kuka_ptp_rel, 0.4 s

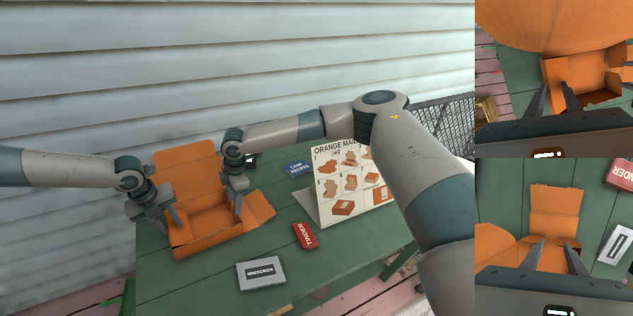R joints 96 27 -112 99 91 -69 152, 608 -115 82, 2 1 -100, -99 -15 -2, 53. L joints 100 31 -121 109 91 -50 86, 572 100 72, 5 -22 -97, 19 -96 22, 40. Torso joints 712. Base. Camera 140 -19 651, 78 -18 -60, -22 -97 0

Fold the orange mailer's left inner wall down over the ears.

R: PTP_REL {A1 -0.99, A2 -1.25, A3 0.38, A4 -3.42, A5 3.60, A6 -2.10, A7 -3.06}
R: GRIP(46.9)
L: PTP_REL {A1 0.29, A2 0.10, A3 0.25, A4 0.11, A5 0.37, A6 -0.33, A7 -0.12}
L: GRIP(39.7)
SET_base({forward 0.0, left 0.2, turn_left 0.04})
